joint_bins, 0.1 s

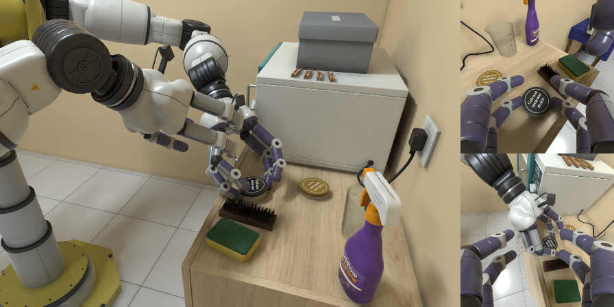R joints 74 28 -67 96 85 -59 64, 783 71 174, 23 72 -66, 97 -12 20, 110, tips 29 -68 234, 29 67 234, -29 68 234, -29 -68 234. L joints 73 43 -83 103 -133 40 -53, 889 120 44, 65 -49 -59, -60 -80 0, 64, tips 29 45 234, 29 -45 235, -29 -47 235, -29 47 234. Torso joints 544. Camera 1096 -485 501, -36 79 -51, 91 42 1

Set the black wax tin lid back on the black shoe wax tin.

133 122 127 118 134 118 117 139 128 128 128 128 128 128 128 128 128 128 128 128 128 128 128 128 128 128 128 86 128 128 128 128 128 128 128 128 128 128 128 128 128
